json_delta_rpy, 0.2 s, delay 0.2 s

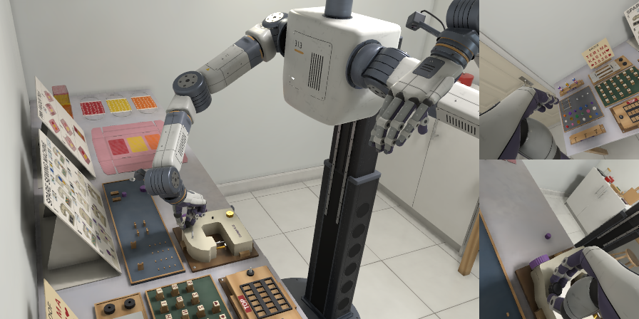R 483 -46 67, 0 1 -100, -92 -40 0, 15, tips 15 31 124, 24 60 125, 7 62 125, -10 40 65, -21 39 58. L 320 473 535, 0 0 -100, -100 0 0, 96, tips 15 12 123, 21 -106 124, 4 -106 125, -13 -107 122, -28 -104 102. Base. Camera 939 921 859, -48 -74 -48, -85 53 4

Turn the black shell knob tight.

{"right": {"position": {"x": 0.1, "y": -0.1, "z": -0.3}, "rotation": {"roll": -0.1, "pitch": 0.0, "yaw": -21.2}, "grip": 0.00, "ring": {"ring_x": 0.0, "ring_y": 0.0, "ring_z": -1.1}, "little": {"little_x": 0.0, "little_y": 1.0, "little_z": -1.8}}}
